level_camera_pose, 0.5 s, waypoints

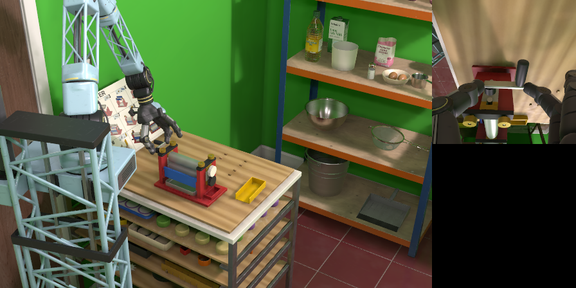R -227 1199 2026, 25 96 -15, 55 -1 84, 66, tips 0 -46 175, 30 108 170, 0 44 178, -30 95 176. Base. Camera 1347, 0 51 86, 100 0 0
R443800756525596485555499584066t500500500i500500500m500500500r500500500 B500500500

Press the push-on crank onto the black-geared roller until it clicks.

R444811756524596486555498583051t500520496i500501500m500469492
